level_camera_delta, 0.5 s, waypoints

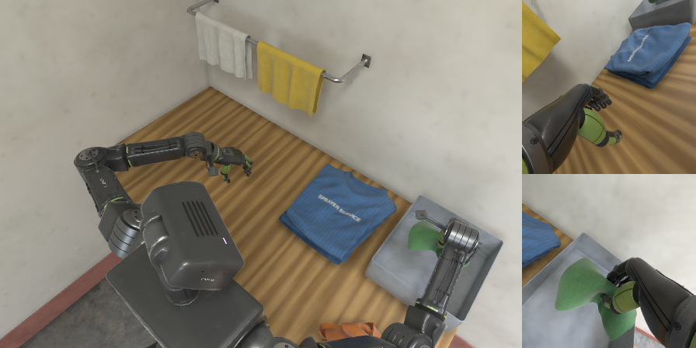R 543 949 535, 2 100 4, 66 -4 75, 18, tips 16 33 123, 21 66 125, 4 66 125, -13 63 122, -27 63 109. L -82 949 792, 8 100 3, -91 9 -40, 56, tips 15 -11 124, 21 -83 126, 4 -83 125, -12 -83 122, -28 -85 109. Base. Camera 1924, 0 76 65, 100 0 0

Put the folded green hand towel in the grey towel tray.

R510586505498501501486t501514496i500492498m500496499r500499500l500500500 L499500500500500500499t500500500i500499500m500500500r500500500l500499500 B500500500
